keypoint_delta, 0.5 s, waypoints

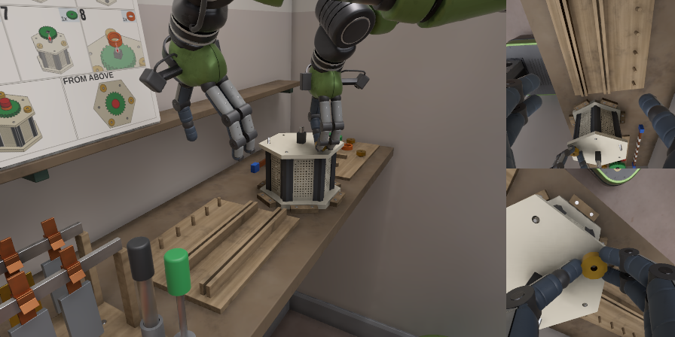R 131 209 675, 0 100 -3, 20 -3 -98, 16, tips 0 -16 145, 12 17 146, -12 18 146. L -60 148 502, 15 98 15, -72 0 69, 99, tips 0 59 146, 12 -58 147, -12 -57 147. Base. Camera 351, -1 36 93, 100 3 0

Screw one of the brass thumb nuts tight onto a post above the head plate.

R504500496522499481471501529t500512496i500491497m500489497 L500500500496500503503500497t500500500i500500500m500500500 B500500500
